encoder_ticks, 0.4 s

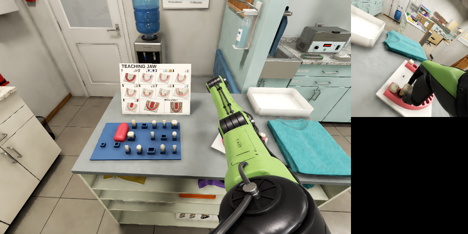R joints 43 49 37 -109 117, 370 -668 91, 2 -3 -100, -94 -35 0, 15, tips 15 25 124, 15 66 126, 7 44 69, -10 41 61. Torso joints 779. Base. Head -42 42. Camera 112 -56 661, 55 -50 -67, -67 -74 0
2541,2608,2470,808,3378,15,15,25,124,15,66,126,7,44,69,-10,41,61,779,0,0,2048,1571,2525

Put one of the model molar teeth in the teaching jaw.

2541,2602,2443,835,3397,1,15,30,123,16,60,125,7,44,68,-10,41,61,779,0,0,2048,1571,2525
